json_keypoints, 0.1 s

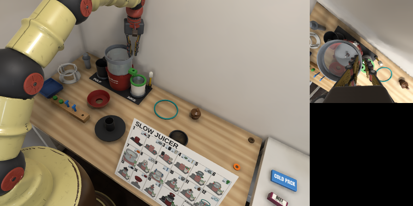R 797 13 241, -1 3 -100, 52 -85 -3, 19. Base. Camera 8 -369 904, 61 17 -78, 37 -92 9
{"arm": {"points": [797.9, 9.4, 361.4, 787.0, 29.9, 242.1, 807.3, -3.4, 240.9]}, "base": [0.0, 0.0, 0.000]}

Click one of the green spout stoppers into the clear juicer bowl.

{"arm": {"points": [798.5, 9.6, 372.3, 787.5, 30.2, 253.0, 807.9, -3.1, 251.8]}, "base": [0.2, 0.1, 0.000]}
